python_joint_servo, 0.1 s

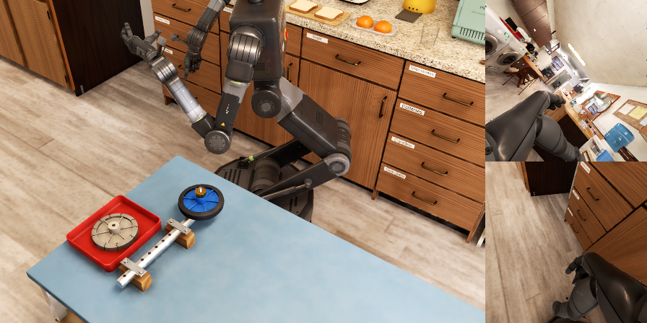R joints 76 63 -112 119 -141 69 -20, 389 -294 668, 18 39 -90, 19 -91 -36, 39, tips 15 10 124, 15 84 125, 7 43 74, -10 40 66, -22 39 59. L joints 17 14 -1 134 64 -46 63, 433 75 1078, 12 -98 13, -97 -14 -18, 96, tips 15 12 123, 21 -106 124, 4 -106 125, -13 -107 122, -28 -104 102. Torso joints 221. Base. Camera -158 1683 1899, 11 -75 -66, -99 -14 0
right.servo_j([1.334, 1.094, -1.958, 2.070, -2.464, 1.207, -0.345])
right.gripper.move(0.039)
right.move_thumb(0.015, 0.010, 0.124)
right.move_index(0.015, 0.084, 0.125)
right.move_middle(0.007, 0.043, 0.074)
right.move_ring(-0.010, 0.040, 0.066)
right.move_little(-0.022, 0.039, 0.059)
left.servo_j([0.300, 0.247, -0.016, 2.347, 1.111, -0.810, 1.100])
left.gripper.move(0.096)
left.move_thumb(0.015, 0.012, 0.123)
left.move_index(0.021, -0.106, 0.124)
left.move_middle(0.004, -0.106, 0.125)
left.move_ring(-0.013, -0.107, 0.122)
left.move_little(-0.028, -0.104, 0.102)
torso.move(0.221)
base.move(0.000, 0.000, 0.000)

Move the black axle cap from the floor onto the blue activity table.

right.servo_j([1.228, 1.045, -1.974, 1.974, -2.484, 1.121, -0.319])
right.move_thumb(0.015, 0.009, 0.124)
right.move_middle(0.007, 0.044, 0.074)
right.move_ring(-0.010, 0.040, 0.065)
right.move_little(-0.021, 0.039, 0.058)
